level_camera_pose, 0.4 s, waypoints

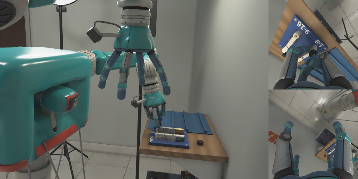R 1 98 485, 0 100 0, 29 0 96, 126, tips 0 -73 123, 72 0 123, 0 72 123, -72 0 123. L 103 310 840, 25 97 -3, -96 25 15, 0, tips 0 -12 104, 21 0 123, 0 16 78, -21 0 123. Base. Camera 355, 1 21 98, 100 -3 0
R500525371500600500529500596126t500500500i500500500m500500500r500500500 L526577460525597497404525515000t500500500i500500500m500500500r500500500 B500500500

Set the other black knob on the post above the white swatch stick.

L536572455518598498403518515000t500498497m500501502
